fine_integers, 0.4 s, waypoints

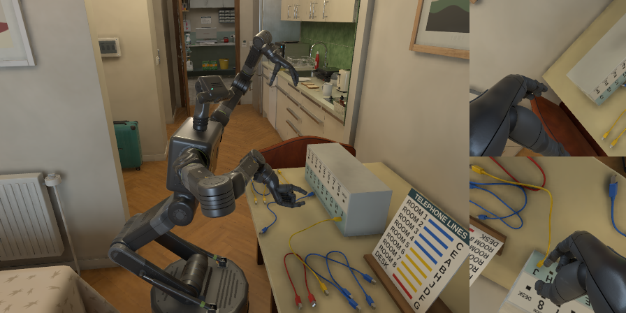R 476 -229 958, 99 2 -12, -11 -9 -99, 14, tips 16 27 125, 15 67 126, 6 44 74, -10 40 66, -22 39 60. L 403 302 1264, -1 0 -100, -100 0 1, 96, tips 15 12 123, 21 -106 124, 4 -106 125, -13 -107 122, -28 -104 102. Base. Camera 368 -1234 1557, -12 91 -40, 99 12 -2
47602,-22942,95834,-13709,12309,-11967,1379,1564,2686,12458,1499,6737,12559,583,4392,7395,-1006,4017,6566,-2153,3937,5986,40277,30219,126380,22164,-22161,-20,9600,1504,1200,12308,2109,-10566,12424,398,-10619,12530,-1253,-10691,12154,-2813,-10438,10221,0,0,0

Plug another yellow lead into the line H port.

47156,-23342,95968,-13620,12382,-12014,1402,1548,2680,12458,1480,6709,12553,663,4418,7357,-1022,3946,6453,-2069,3953,5890,39657,29685,126726,22207,-22207,-7,9600,1504,1200,12308,2109,-10565,12424,398,-10619,12530,-1253,-10691,12154,-2813,-10438,10221,498,479,-210
